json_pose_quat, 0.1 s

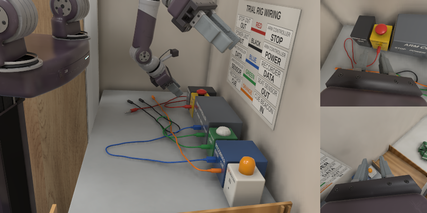R 534 -252 388, 73 -37 -57, -45 -89 1, 34. L 443 260 107, 61 41 -68, 30 -91 -29, 34. Base. Camera 451 -835 483, -6 92 -38, 99 9 6
{"right": {"position": [0.534, -0.252, 0.388], "rotation": [0.110, 0.862, -0.203, 0.452], "gripper": 0.034}, "left": {"position": [0.443, 0.260, 0.107], "rotation": [0.191, -0.912, -0.089, -0.351], "gripper": 0.034}, "base": [0.000, 0.000, 0.000]}

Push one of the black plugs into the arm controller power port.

{"right": {"position": [0.536, -0.253, 0.388], "rotation": [0.109, 0.862, -0.203, 0.452]}, "left": {"position": [0.426, 0.272, 0.113], "rotation": [0.253, -0.869, -0.199, -0.375]}}
